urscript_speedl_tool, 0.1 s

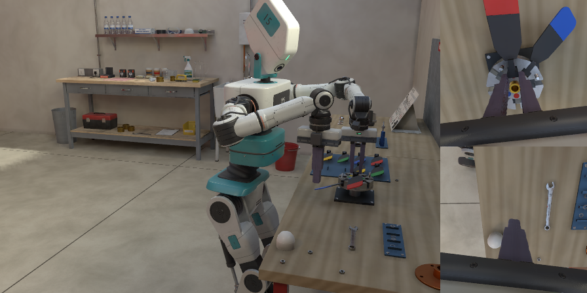R 307 467 1328, 0 100 0, 89 0 -46, 0. L 524 532 1614, 0 100 1, -95 0 31, 20. Base. Camera 651, 0 26 97, 100 1 0

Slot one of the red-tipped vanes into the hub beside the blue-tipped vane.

speedl(in_tool([0.000, 0.000, 0.000, 0.00, 0.00, 0.00]), a=5) # right
rq_move(254) # right
speedl(in_tool([0.000, 0.000, 0.000, 0.00, 0.00, 0.00]), a=5) # left
rq_move(255) # left
set_base([0.000, 0.000, 0.00])
